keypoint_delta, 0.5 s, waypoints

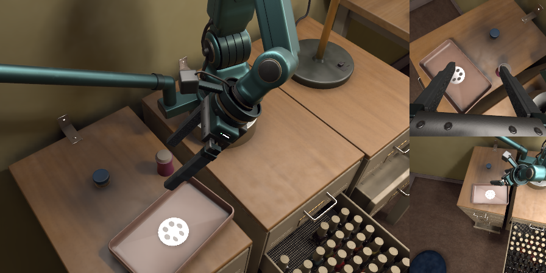R -47 521 388, -60 80 -6, -2 6 100, 80. Camera 646, 1 77 64, 100 -1 0

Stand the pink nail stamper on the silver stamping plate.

R495562504448488618559477588
